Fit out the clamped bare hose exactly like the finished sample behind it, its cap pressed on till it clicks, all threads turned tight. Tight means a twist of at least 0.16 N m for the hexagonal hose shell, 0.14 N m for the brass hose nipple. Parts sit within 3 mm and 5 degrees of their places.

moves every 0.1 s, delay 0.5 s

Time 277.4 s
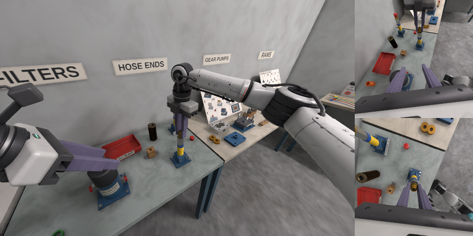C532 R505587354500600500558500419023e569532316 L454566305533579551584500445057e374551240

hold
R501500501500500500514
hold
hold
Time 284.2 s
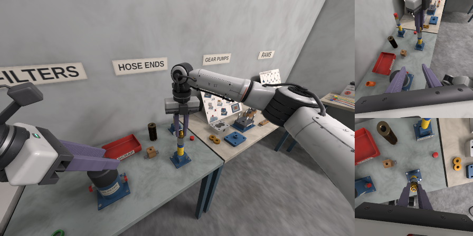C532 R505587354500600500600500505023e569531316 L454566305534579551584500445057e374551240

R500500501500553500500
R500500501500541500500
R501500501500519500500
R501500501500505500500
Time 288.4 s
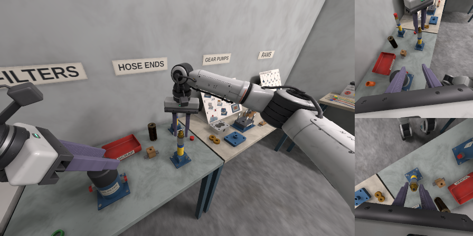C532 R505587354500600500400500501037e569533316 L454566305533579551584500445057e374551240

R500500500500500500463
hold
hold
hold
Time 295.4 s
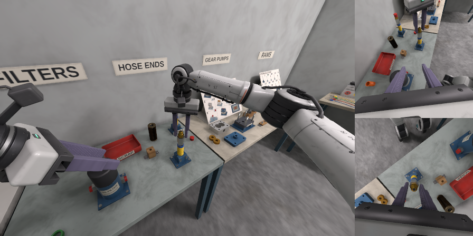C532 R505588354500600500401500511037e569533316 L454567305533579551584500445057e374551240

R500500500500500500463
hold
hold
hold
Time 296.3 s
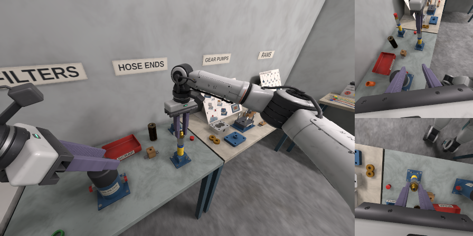C532 R505588355500600500416500446023e568533316 L454567305533579551584500445057e374551240

R501500500500553500500
R501500500500554500500
R501500500500554500500
R501500500500554500500
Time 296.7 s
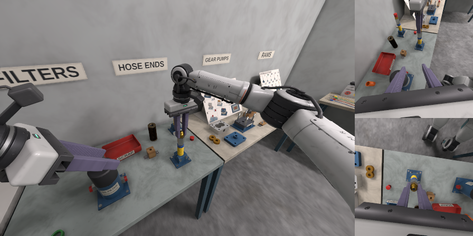C532 R505588355500600500409500459023e569533316 L454567305534579551584500445057e374551240

R500500500500555500500
R500500500500555500500e499495500
R500500500500554500500
R500500500500554500500
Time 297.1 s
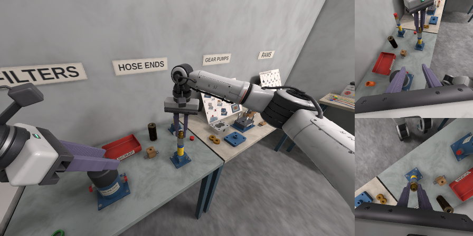C532 R505588355500600500404500528023e569533316 L454567305533579551584500445057e374551240

R500500500500554500500
R500500501500554500500
R500500501500554500500
R500500501500555500500
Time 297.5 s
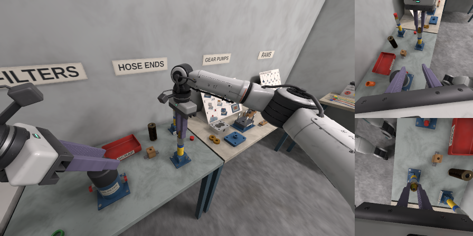C532 R505588354500600500456500590023e569533316 L454566305533579551584500445057e374551240

R500500501500555500500
R500500501500554500500
R500500501500554500500
R500500501500555500500
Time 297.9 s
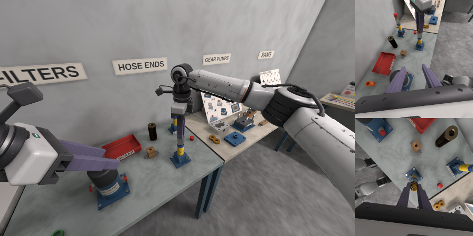C532 R505588354500600500536500593023e569532316 L454566305533579551584500445057e374551241

R500500501500555500500
R501500501500554500500
R501500501500554500500
R501500501500555500500
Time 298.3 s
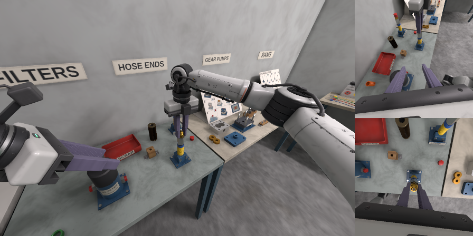C532 R505588354500600500593500537023e569532316 L454566305533579551584500445057e374551241

R501500501500555500500
R501500501500552500500
R501500501500542500500
R501500501500532500500
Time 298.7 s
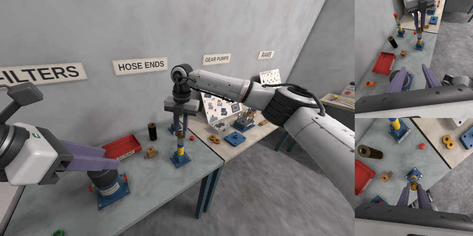C532 R505588354500600500590500456023e569532316 L454566305534579551584500445057e374551241

R501500501500523500500
R501500501500515500500
R501500501500508500500
hold
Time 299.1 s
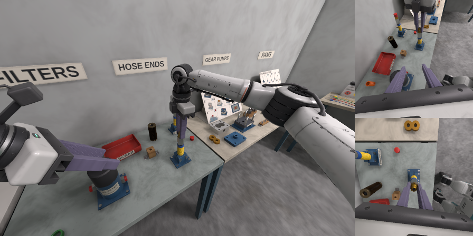C532 R505588354500600500532500405023e569531316 L454566305534579551584500445057e374551241

hold
R501500501500502500517
hold
hold
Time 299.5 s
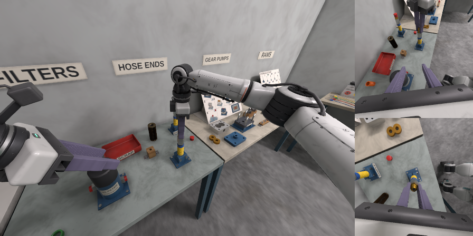C532 R505588354500600500504500400023e569531316 L454566305533579551584500445057e374551241

hold
R500500500500497500500
R500500499500481500500
R500500499500464500500
R500500500500455500500
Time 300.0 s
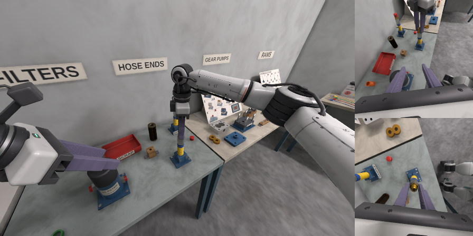C532 R505588355500600500502500400040e569531316 L454566305533579551584500445057e374551241

R499500500500454500500
R500500500500454500500
R500500500500454500500
R500500500500454500500
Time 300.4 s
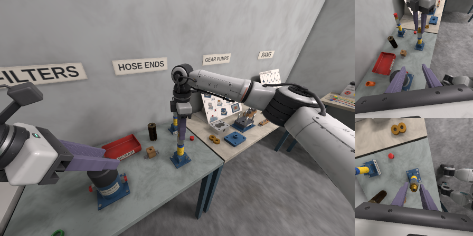C532 R505588355500600500522500402040e569531316 L454566305533579551584500445057e374551240

R500500502501457500514
R502500509501473500500
R503500519501490500500
R506503531504495501500
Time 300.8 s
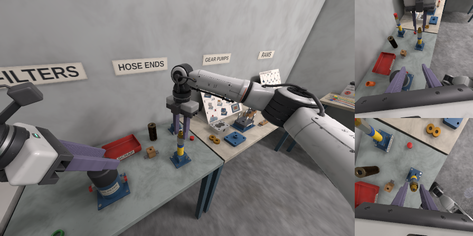C532 R505588355500600500580500440040e569532316 L454566305533579551584500445057e374551240

R509506539508493501500
R512510539512491502500
R513513535515489502500
R515516531516488502500
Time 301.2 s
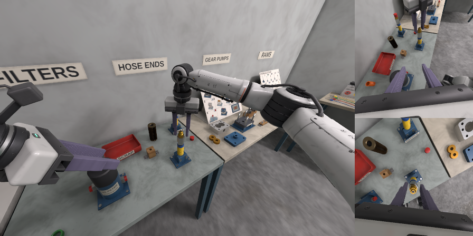C532 R506588359500600501599500486054e567532316 L454566305533579551584500445057e374551241

R515518528515488502500
R516521525515488503500
R517523521515488503500
R518524517514488502500
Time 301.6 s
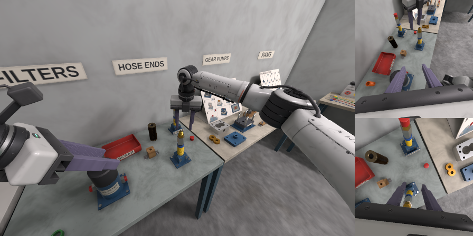C532 R511592375497599516600503500054e570534316 L454566305534579551584500445057e374551240

R516525514514488502500e532513487
R514526511514488502500
R511524508513489502500
R507519505509493502500
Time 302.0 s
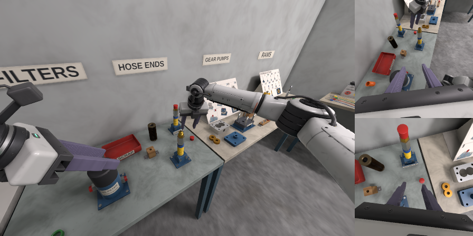C532 R517600385489593535598505517054e580539314 L454566305534579551584500445057e374551240

R502512503506496501500
R500505501
hold
R500500500
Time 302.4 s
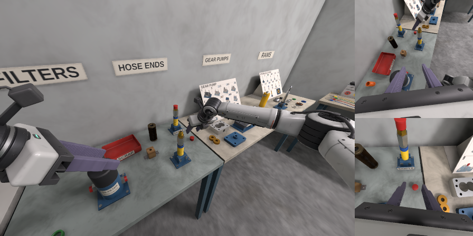C532 R525613391478582552593501538054e596547308 L454567305534579551584500445057e374551240

hold
R500500500500499500500
hold
hold
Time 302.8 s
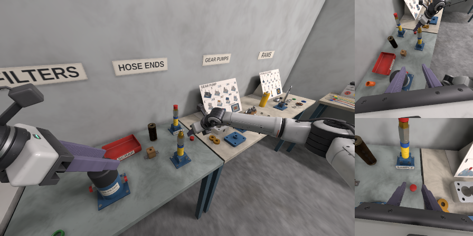C532 R525616392475579556591500541054e598549306 L454567305533579551584500445057e374551240

hold
R499507502
R498515504
R498522505
R498524506
R498520504
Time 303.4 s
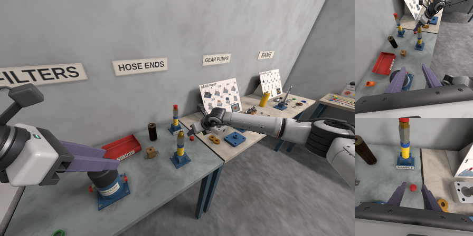C532 R525616392475579555591500542054e598549306 L454567305533579551584500445057e374551240

R498512502
R500506501
hold
hold
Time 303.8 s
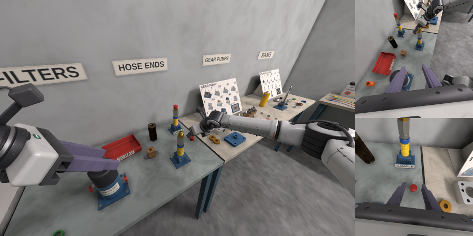C532 R524622393475579555591500542054e596552307 L454567305533579551584500445057e374551240

R500499500500500500460
R500499500500500500460
R500500500500500500460
R500500500500500500460
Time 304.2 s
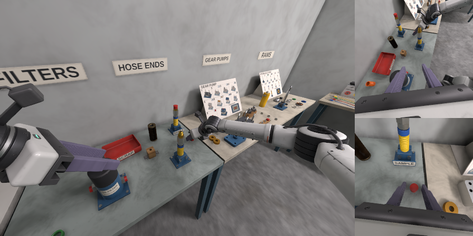C532 R524628395475579555591500542054e594555308 L454567305533579551584500445057e374551240

R500500500500500500472
hold
hold
hold
hold
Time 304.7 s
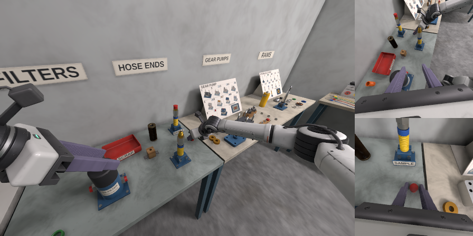C532 R524628395475579555591500542028e594555308 L454567305533579551584500445057e374551240

hold
R499493499
R499483498500499500500
R496471494500497500500
R493462488499496500500e510481498
R489457484500495500500e510478498
R486457481500494500500
R484459479499494500500
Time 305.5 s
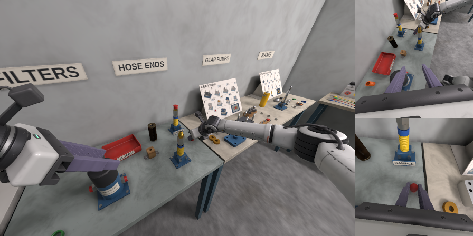C532 R524627395475579555591500542027e594555307 L454567305533579551584500445057e374551240

R482460479499495500500
R481461477500495500500
R479462476500494500500
R478465474499494500500
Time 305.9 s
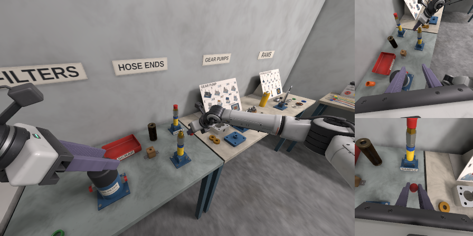C532 R521611390472579554588500547027e598547307 L454567305533579551584500445057e374551240

R478468472499495500500
R479473471500495500500
R481479472500495500500
R486488479
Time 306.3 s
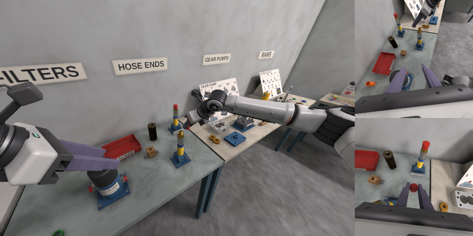C532 R513592380467579552584500554027e599540306 L454566305533579551584500445057e374551241

R492495487500498500500e499493500
R497499494
R499500498
hold
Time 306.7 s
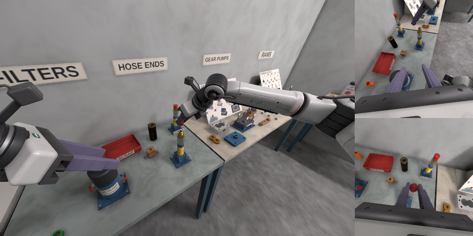C532 R504578368463579548579500561027e597534307 L454566305533579551584500445057e374551241

hold
hold
hold
hold
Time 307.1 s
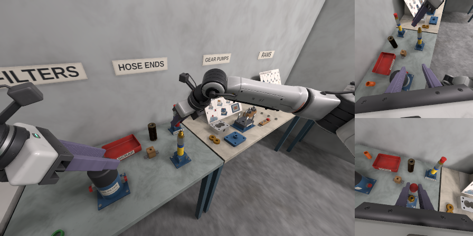C532 R499575361462579547577499564027e596532308 L454566305534579551584500445057e374551240

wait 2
R506501493
R511503487
R511503488
R508504491
R505506494499500500500
R503507497
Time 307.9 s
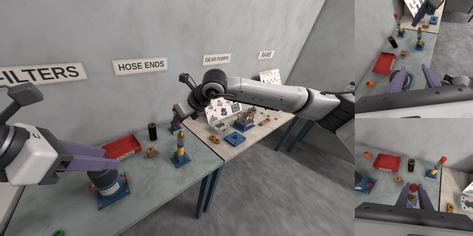C532 R499575361462579547577500564027e596532308 L454566305533579551584500445057e374551240

R501508499
R500509500
R500510500
R500511500
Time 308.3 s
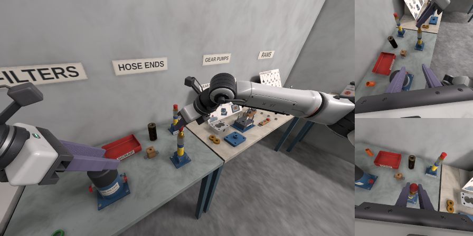C532 R504577356461579547577500563027e602533305 L454566305534579551584500445057e374551240

R500511500
R500511500
R501513500
R501517500
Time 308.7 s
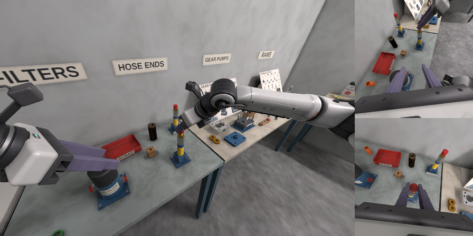C532 R504580356461579547577500564027e602534304 L454566305533579551584500445057e374551240

R501517500
hold
hold
R501513500
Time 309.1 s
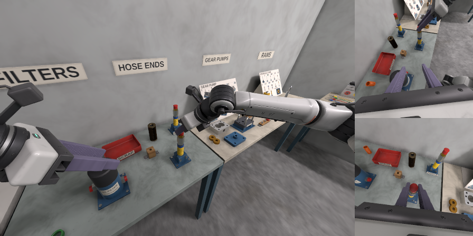C532 R504583356460578548577500564028e603537304 L454566305533579552584501445057e374551241

R501509500
R501505500
R500502500
R500500500
R500498500
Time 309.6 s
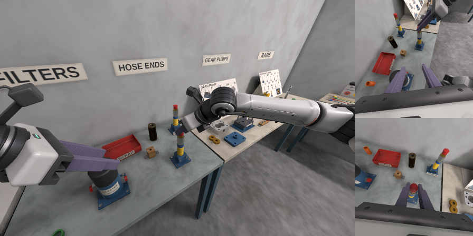C532 R502585355460577549577500563027e602539303 L452568304533579552583501445057e372553240

hold
hold
hold
R500498500500500500527
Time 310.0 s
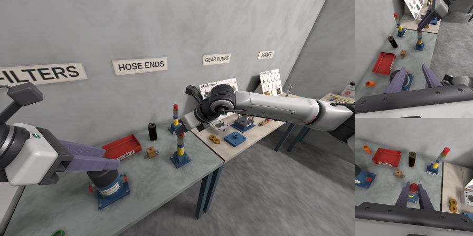C532 R504583356461579547577500563028e603536304 L454566305533579551584500445057e374551241

hold
hold
hold
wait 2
R502498498
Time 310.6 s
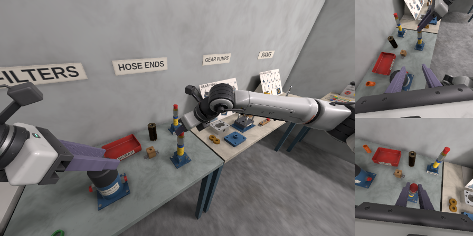C532 R504583356462580547577500563027e602536304 L454566305533579551584500445057e374551240

R504491495
R508480490
R513469484
R516464480e515485488
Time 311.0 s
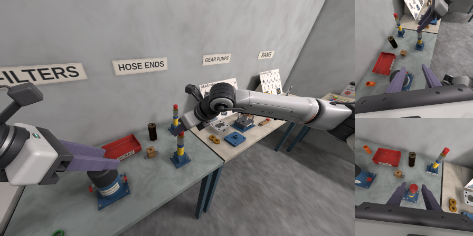C532 R504582356462579547577500563054e602536305 L454566305533579551584500445057e374551240

R517466479e516483486
R514473483e511487489
R510483488e507494493
R505491494
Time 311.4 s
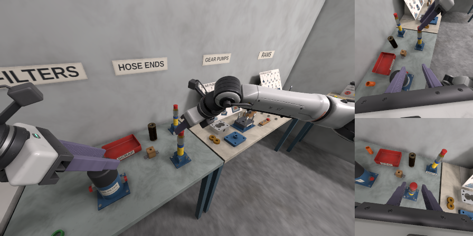C532 R507576352462580547577500563054e604534303 L454566305534579551584500445057e374551240

hold
R500499500
hold
hold
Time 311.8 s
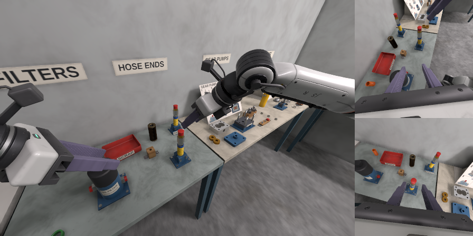C532 R513562344461579547577500563054e610528298 L454567305534579551583500445057e374551240

hold
hold
hold
hold
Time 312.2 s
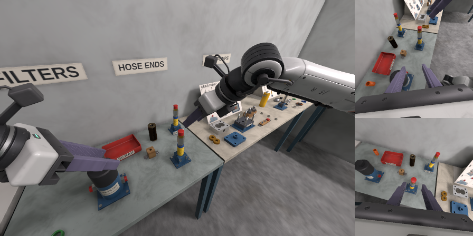C532 R514561343462580547577500563054e611527297 L454567305533579551584500445057e374551240

hold
hold
hold
hold
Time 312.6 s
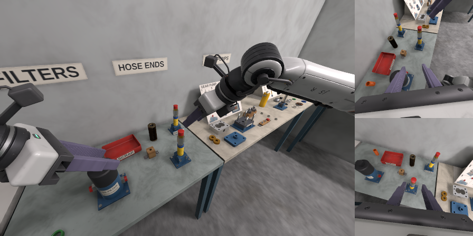C532 R514561343462580547577500563054e611527297 L454567305533579551584500445057e374551240

hold
hold
hold
hold
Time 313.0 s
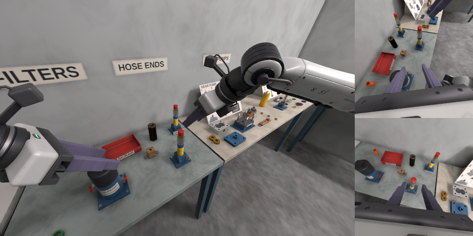C532 R514561343462580547577500563054e611527297 L454567305533579551584500445057e374551240

done
